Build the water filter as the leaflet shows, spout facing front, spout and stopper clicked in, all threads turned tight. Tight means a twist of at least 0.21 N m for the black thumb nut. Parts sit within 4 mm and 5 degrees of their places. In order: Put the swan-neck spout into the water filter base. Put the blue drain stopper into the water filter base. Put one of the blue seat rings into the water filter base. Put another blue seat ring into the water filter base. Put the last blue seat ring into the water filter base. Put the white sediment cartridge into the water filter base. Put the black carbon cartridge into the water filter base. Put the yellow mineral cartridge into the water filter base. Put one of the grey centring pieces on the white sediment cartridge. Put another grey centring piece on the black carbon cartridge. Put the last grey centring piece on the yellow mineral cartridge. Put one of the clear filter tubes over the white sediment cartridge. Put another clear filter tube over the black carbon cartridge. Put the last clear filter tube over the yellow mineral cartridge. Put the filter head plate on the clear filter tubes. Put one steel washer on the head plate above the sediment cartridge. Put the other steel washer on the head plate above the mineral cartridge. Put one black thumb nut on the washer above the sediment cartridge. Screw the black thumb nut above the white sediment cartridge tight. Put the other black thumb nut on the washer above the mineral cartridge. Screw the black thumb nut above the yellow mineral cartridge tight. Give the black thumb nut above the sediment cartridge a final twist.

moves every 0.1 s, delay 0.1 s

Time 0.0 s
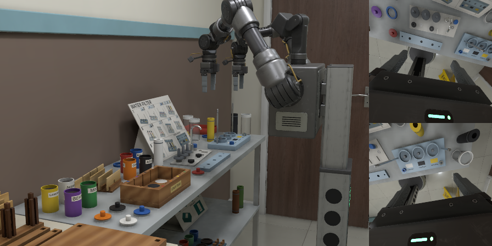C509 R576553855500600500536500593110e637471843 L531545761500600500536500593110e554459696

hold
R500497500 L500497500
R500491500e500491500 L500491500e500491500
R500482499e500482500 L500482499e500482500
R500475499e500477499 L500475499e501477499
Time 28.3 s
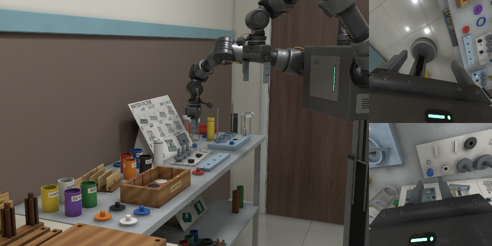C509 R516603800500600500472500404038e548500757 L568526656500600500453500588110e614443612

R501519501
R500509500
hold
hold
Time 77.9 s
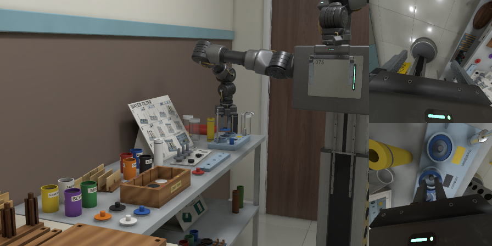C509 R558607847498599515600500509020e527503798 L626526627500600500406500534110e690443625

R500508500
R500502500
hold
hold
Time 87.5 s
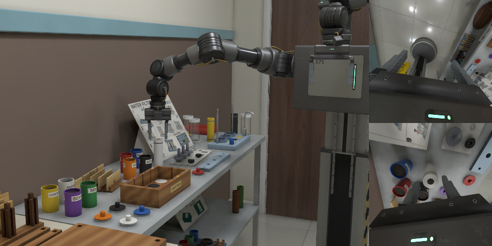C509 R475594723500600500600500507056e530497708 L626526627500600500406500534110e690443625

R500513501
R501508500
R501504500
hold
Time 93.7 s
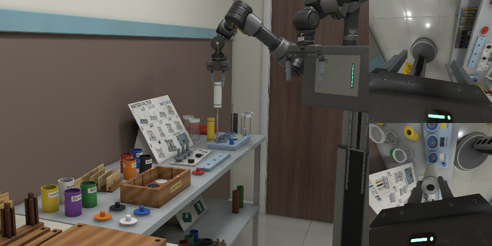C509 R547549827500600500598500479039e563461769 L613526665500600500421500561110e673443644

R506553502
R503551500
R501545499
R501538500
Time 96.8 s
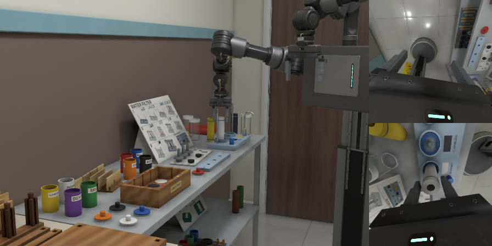C509 R550592829500600500598500481051e547492776 L613526665500600500421500561110e673443644

R501485500
R501475501
R502467506500499500505
R507464519
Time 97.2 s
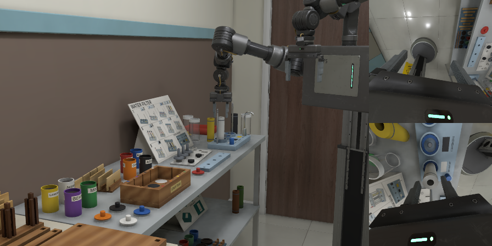C509 R550584829500600500598500481051e548487775 L613526665500600500421501561110e673443644

R512467533500499500500
R515475543500499500500
R516482549500498500500
R517488551500498499500
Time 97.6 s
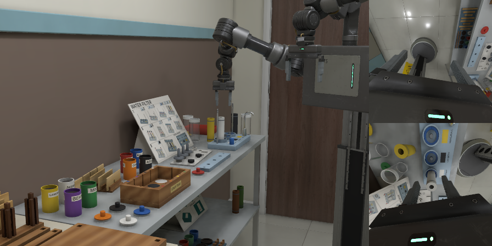C509 R555572843500600500598500483056e551478785 L613526665500600500421500561110e673443644

R518492551e505495550
R518495551500499500500
R519498551500498500500
R519502551
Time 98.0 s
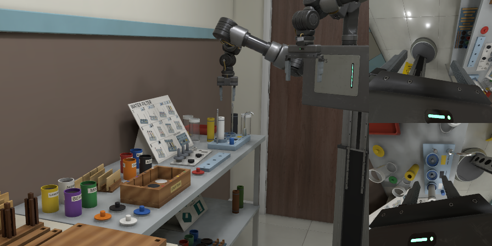C509 R562568866500600500599500485056e553475807 L613527665500600500421500561110e673443644

R518505550501498500500
R517508550
R517512549
R517518547500498501500
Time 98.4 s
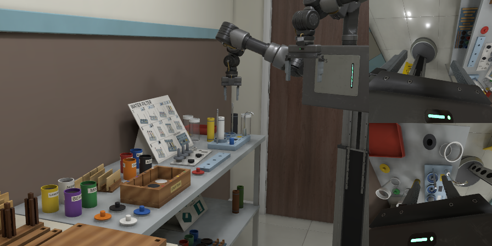C509 R570571887501600500599499487056e558480828 L613526665500600500421500561110e673443644

R515524543
R511530532501499500500
R507532520
R502526509
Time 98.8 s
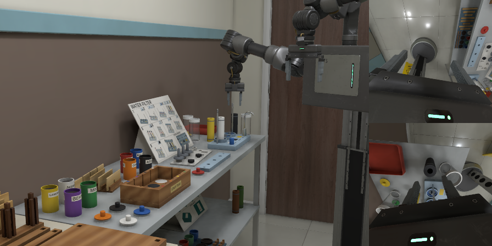C509 R576582903501600499599499490056e565489846 L613526666500600500421500561110e673443644

R500518502
R500509499
hold
hold
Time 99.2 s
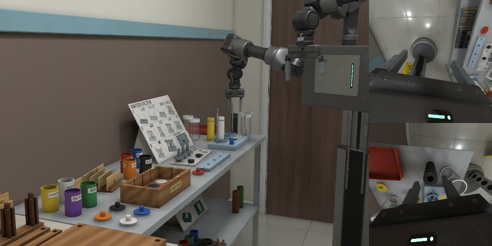C509 R576589905500600500599500490056e566494849 L613526665500600500421500561110e673443644

hold
R500504500
R500509500
R500515500
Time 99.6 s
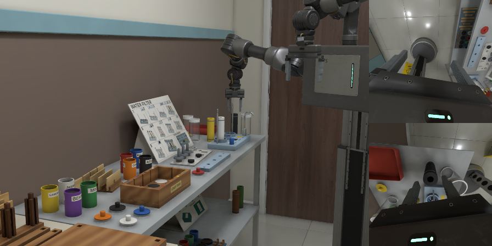C509 R576590905500600500599500489056e566494849 L613526665500600500421500561110e673443644

R500518500
R500517500
R500513500500499501500
R500508500
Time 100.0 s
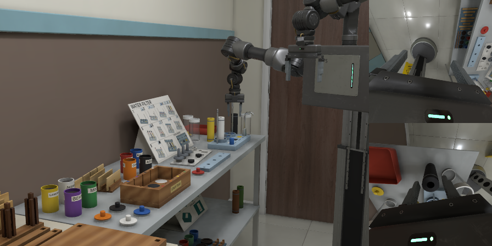C509 R576597905500600500599500490056e566497851 L613526665500600500421500561110e673443644

R501504500500500500500
R501501500
hold
R500500500500500500460
R500500500500500500460
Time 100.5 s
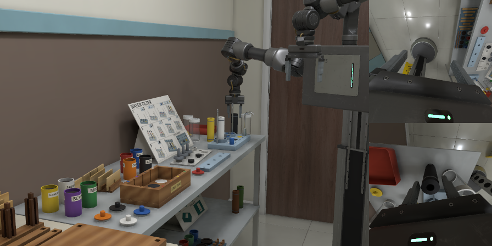C509 R576599905500600500599500490056e567498852 L613526665500600500421500561110e673443644

R500500500500500500460
R500500500500500500460
R500499500500500500490
R500499500500500500490
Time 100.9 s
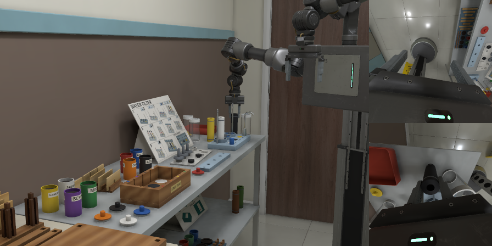C509 R576599905500600500599500490038e567498852 L613526665500600500421500561110e673443644

R500500500500500500490
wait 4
R501492499
R501483499e499491496
R500471500e500483494
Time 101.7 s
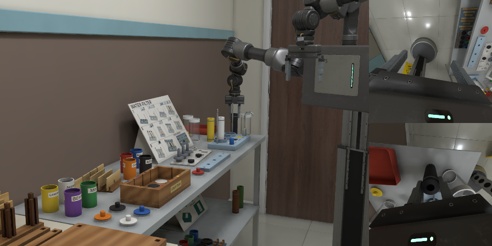C509 R576598905500600500599500490038e567498852 L613526665500600500421500561110e673443644

R500461500e499481492
R500451499
R500446499e503471490
R500443499e509463491
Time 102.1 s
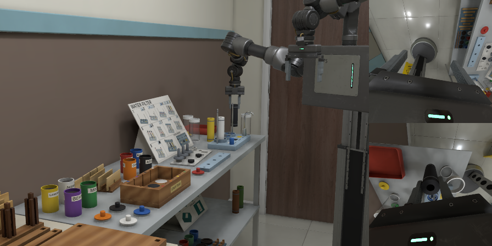C509 R576582905500600500599500490038e566490848 L613526665500600500421500561110e673443644

R500444498e514457490
R499445492e512458485
R496447483e506462477
R491455471e502463466
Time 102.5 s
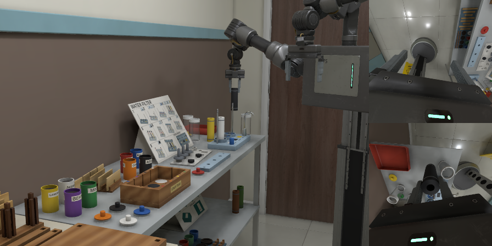C509 R576559903500600500599500490038e571473843 L613526665500600500421501561110e673443644

R486465460e497467458
R484477452
R483488449
R483501447
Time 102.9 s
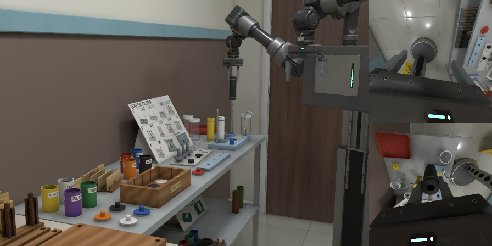C509 R571543888500600500599500490038e569460826 L613526665500600500421500561110e673443644

R483510448
R484519450
R485525453
R487533458
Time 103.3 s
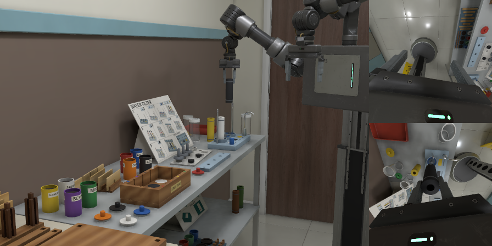C509 R564547866500600500599500490038e561461805 L613526665500600499421500561110e673443644

R489540464
R491547472e485526482
R494550480
R497548489
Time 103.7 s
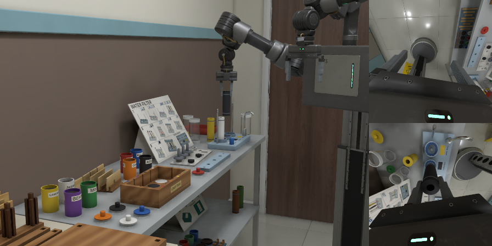C509 R559564850500600500599500490038e554471793 L613527665500600500421500561110e673443644

R499542496
R500532499
R501521500
R501509500
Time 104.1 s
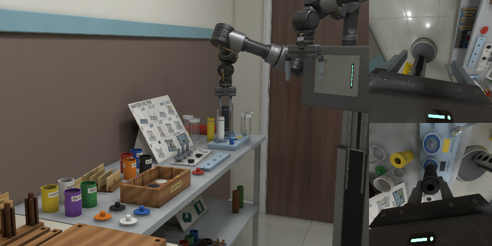C509 R558582847500600500599500490038e548484794 L613526665500600500421500561110e673443644

R501502500
hold
hold
R500500500
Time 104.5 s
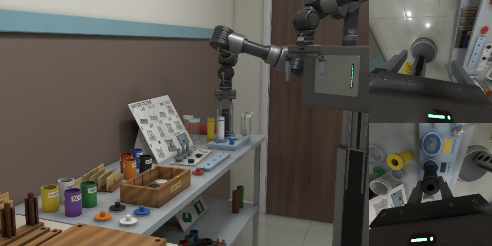C509 R558585847500600500599500490038e548486794 L613526665500600500421500561110e673443644

R500502499
R500506499
R500510500
R500511500
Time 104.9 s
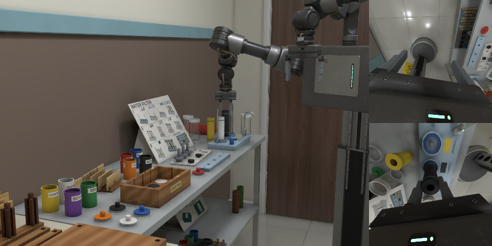C509 R558587847500600500599500490038e547487794 L613526665500600500421500561110e673443644

R500511500
R500509500
R501507500
R501503500
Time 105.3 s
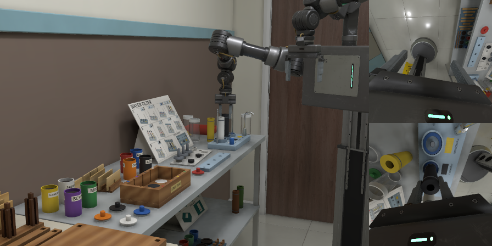C509 R557591847500600500599500490038e546490796 L613526665500600500421500561110e673443644

R501501500
hold
R500500500
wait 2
R500500499500500500512
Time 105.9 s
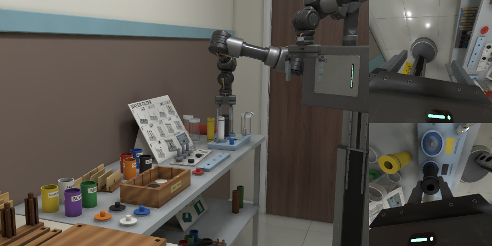C509 R558592847500600500599500490038e546491796 L613526665500600500421500561110e673443644

hold
hold
hold
hold
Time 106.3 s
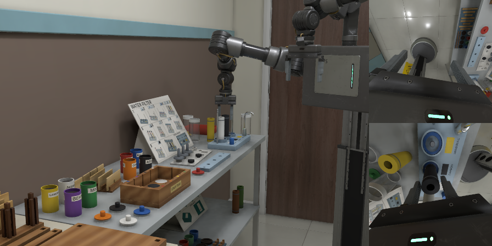C509 R558592847500600500599500490050e546491796 L613526665500600500421500561110e673443644

hold
R501494500
R501487500
R499477501
R497471503500500500506
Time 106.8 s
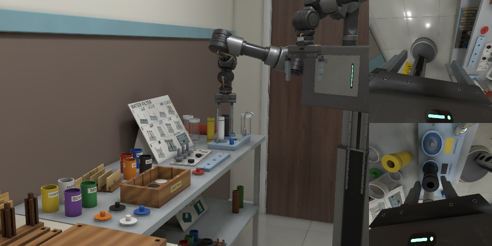C509 R558589847500600500599500490050e546490795 L613526665500600500421501561110e673443644

R487472513
R475478523e506485515
R468493530e503496524
R467508532e501506530
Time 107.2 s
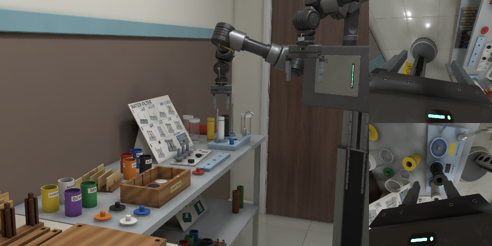C509 R550578853500600500599500490056e549482797 L613526665500600500421500561110e673443644

R472519527
R480523518
R490521509
R496516504501500501500
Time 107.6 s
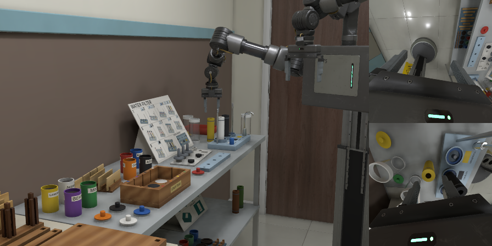C509 R540586864501600499599499490056e549487808 L613526666500600499421501561110e673443644

R499508501
hold
hold
R500504500
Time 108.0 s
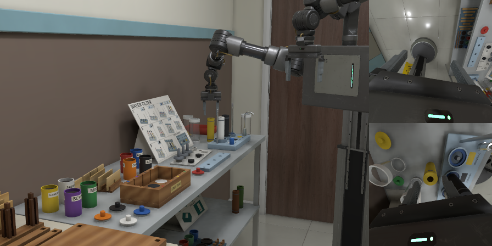C509 R539589864500600500599500490056e548490810 L613526665500600500421500561110e673443644

R500509499
R500515499
R500519500
R500518500
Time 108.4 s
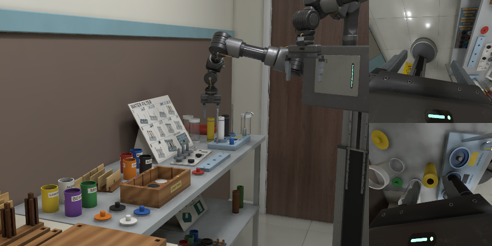C509 R539594864500600500599500490056e548493810 L613526665500600500421500561110e673443644

R500514500
R500508500
R501504500
hold
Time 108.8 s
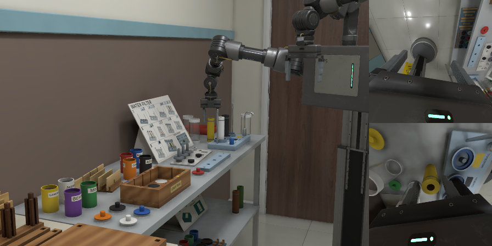C509 R539599864500600500599500490056e547497812 L613526665500600500421500561110e673443644

hold
R500500500500500500460
R500500500500500500460
R500499500500500500460
R500499500500500500460
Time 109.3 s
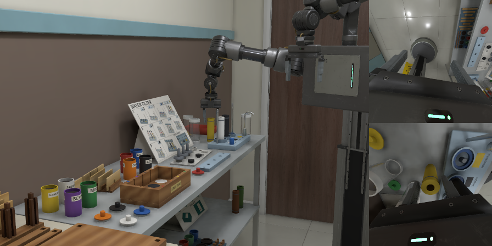C509 R539599864500600500599500490049e547497812 L613526665500600500421500561110e673443644

R500499500500500500490
R501500500500500500490
R501499500500500500490
hold
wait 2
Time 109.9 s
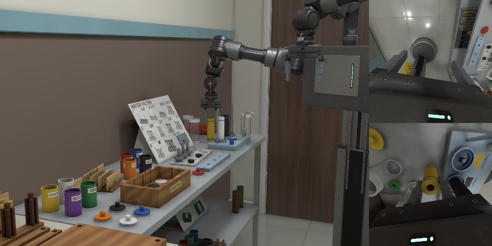C509 R539599864500600500599500490039e547497812 L613526665500600500421500561110e673443644

hold
R500493499
R501486499
R503476500
R508467500
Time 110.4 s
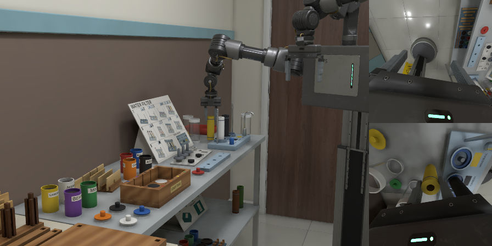C509 R539595864500600500599500490039e547495811 L613526665500600500421501561110e673443644

R518461501
R529462501e507475496
R539472502e507480500
R546485503
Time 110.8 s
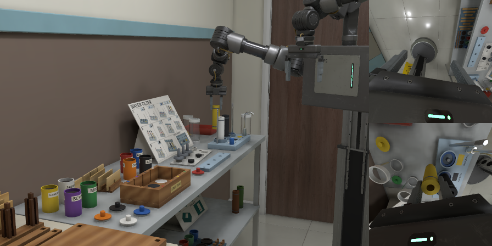C509 R548580864499600500600501490039e549486808 L613526665500600500421501561110e673443644

R542501503
R533513503
R520518502
R508515500
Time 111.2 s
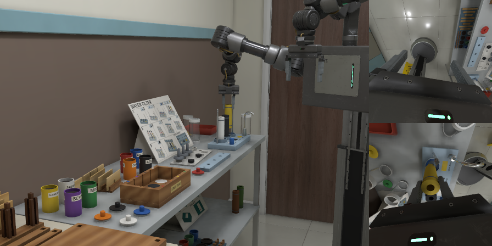C509 R565581866500600500599500490039e550485811 L613526665500600500421500561110e673443644

R503509500
hold
hold
hold
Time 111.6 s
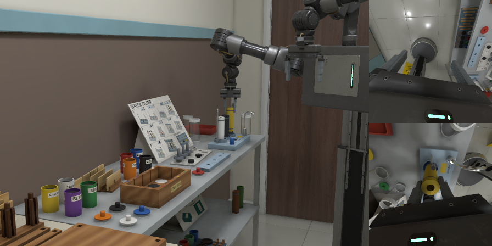C509 R566585866500600500599500490039e550488813 L613526665500600500421500561110e673443644

R500500499
R500502499
R500506499
R500510500
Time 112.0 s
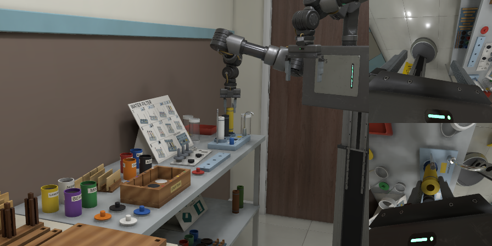C509 R566586866500600500599500490039e550488813 L613526665500600500421500561110e673443644

R501511500
R501511500
R500509500
R500507500
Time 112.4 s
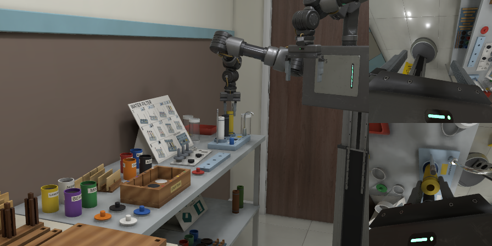C509 R566591866500600500599500490039e549491814 L613526665500600500421500561110e673443644

hold
R501501500
hold
hold
hold
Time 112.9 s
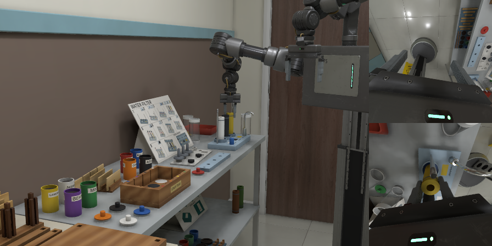C509 R566592866500600500599500490039e549492815 L613526665500600500421500561110e673443644

R500500499500500500511
hold
hold
hold
hold
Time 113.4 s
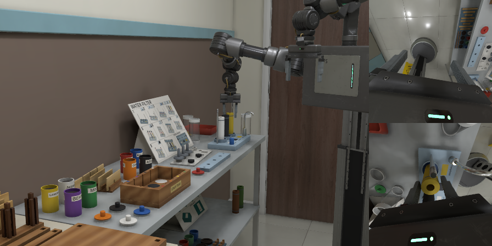C509 R566592865500600500599500490050e549492815 L613526665500600500421500561110e673443644

hold
R500493500
R500484500
R500473499
R499464496500500500478
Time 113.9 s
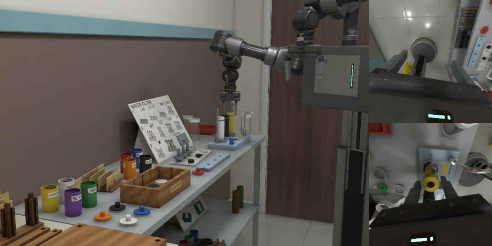C509 R565588865500600500599500490050e549491814 L613526665500600500421501561110e673443644

R492463484
R483467470
R477476459499500500500e502479455
R473484454e503484452
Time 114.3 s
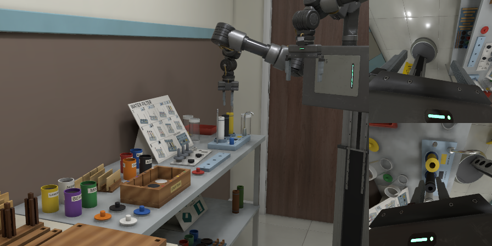C509 R561573857500600500599500490028e550482803 L613526666500600499421501561110e673443644

R473491453e503491451
R473494453
R473496453
R473498453
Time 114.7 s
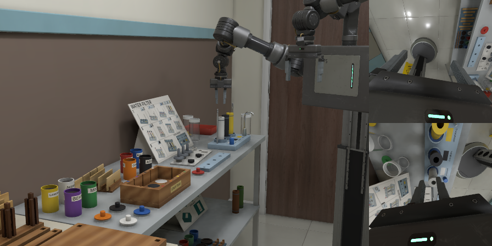C509 R549569836500600500599500490028e551477782 L613526665500600500421500561110e673443644

R473500452
R473501452
R473502452
R472504452e511502468
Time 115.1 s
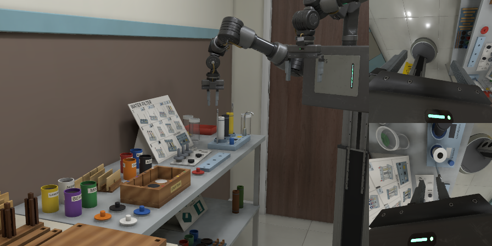C509 R537569816500600500599500490028e555477764 L613526665500600500421500561110e673443644

R473505453e511502472
R473506453e510504475
R473508452e508507478
R473509452e507507481
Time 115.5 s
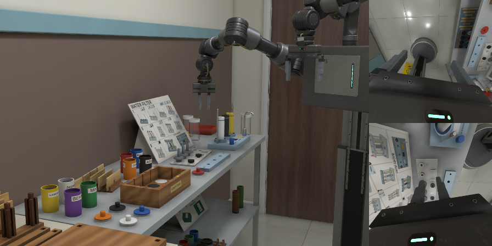C509 R526572795500600500599500490028e560479751 L613526665500600500421500561110e673443644

R473511454
R473513454
R473515454
R474517456
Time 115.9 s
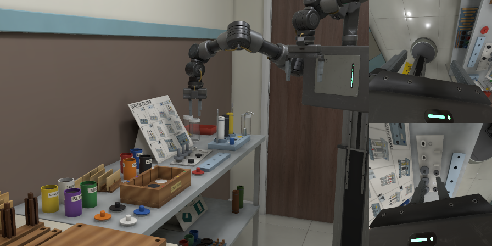C509 R514577775500600500599500490028e562483744 L613526665500600500421500561110e673443644

R474520456
R475523457
R476527460
R478532465
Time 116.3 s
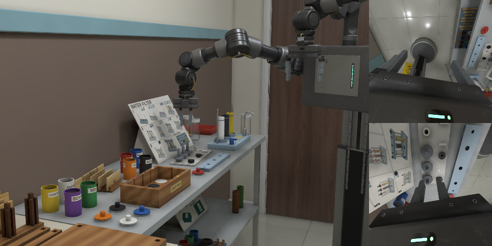C509 R504586756500600500599500490028e560491742 L613526665500600500421500561110e673443644

R483535472499501501500
R488534481
R493528490
R497520497
